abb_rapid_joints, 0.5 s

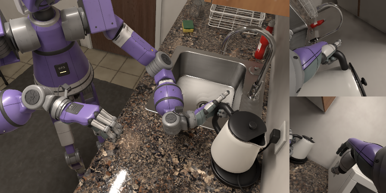R joints 83 34 -67 117 -153 45 -129, 513 75 1222, 50 46 -73, 53 50 68, 52, tips 15 13 124, 21 80 126, 4 80 126, -12 80 122. L joints 44 43 -39 81 132 95 11, 534 508 1116, 78 58 22, 59 -80 2, 0, tips 63 -97 80, 22 -41 73, 5 -42 67, -12 -50 72. Torso joints 517. Camera 918 8 1805, -63 26 -73, 40 92 -1
T_ROB_R: MoveAbsJ [83.4,33.8,-66.7,117.2,-153.4,44.8,-128.7], vmax, fine, tool0;
T_ROB_R: g_MoveTo 51.9;
T_ROB_R: Set_thumb [14.8,13.3,124.1];
T_ROB_R: Set_index [20.8,80.2,125.6];
T_ROB_R: Set_middle [4.3,80.2,125.5];
T_ROB_R: Set_ring [-12.2,80.5,121.8];
T_ROB_L: MoveAbsJ [44.5,42.8,-39.3,80.8,132.0,95.4,11.3], vmax, fine, tool0;
T_ROB_L: g_MoveTo 0.0;
T_ROB_L: Set_thumb [62.8,-96.7,79.5];
T_ROB_L: Set_index [21.5,-40.6,72.8];
T_ROB_L: Set_middle [5.2,-41.9,67.0];
T_ROB_L: Set_ring [-12.2,-49.8,71.8];
Set_torso [516.7];

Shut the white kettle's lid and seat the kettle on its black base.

T_ROB_R: MoveAbsJ [83.1,34.0,-66.7,117.3,-153.6,44.7,-128.6], vmax, fine, tool0;
T_ROB_R: g_MoveTo 51.8;
T_ROB_R: Set_thumb [15.0,13.2,124.1];
T_ROB_R: Set_index [20.8,79.8,125.7];
T_ROB_R: Set_middle [4.3,80.1,125.5];
T_ROB_R: Set_ring [-12.2,80.7,121.8];
T_ROB_L: MoveAbsJ [42.5,36.2,-33.1,83.5,125.1,105.1,1.0], vmax, fine, tool0;
T_ROB_L: Set_thumb [62.5,-97.2,79.4];
T_ROB_L: Set_index [22.3,-43.3,70.1];
T_ROB_L: Set_middle [5.5,-43.2,65.9];
T_ROB_L: Set_ring [-12.2,-49.9,71.1];
Set_torso [517.8];
